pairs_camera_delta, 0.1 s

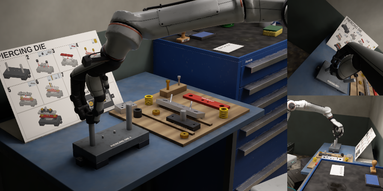R -149 52 1207, 1 93 38, -71 -26 66, 21, tips 21 44 176, 34 85 178, 9 88 178, -14 61 81, -31 59 74. Base. Camera 645, -1 -93 -38

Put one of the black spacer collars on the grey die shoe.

position x=+0 y=+1 z=+0 grip=-16 thumb thumb_x=+0 thumb_y=+11 thumb_z=-3 index index_x=-1 index_y=-4 index_z=-1 middle middle_x=+0 middle_y=-7 middle_z=-3 ring ring_x=-1 ring_y=+0 ring_z=-2 little little_x=+1 little_y=+0 little_z=+0 | base forward=+0 left=+0 turn_left=+0.0
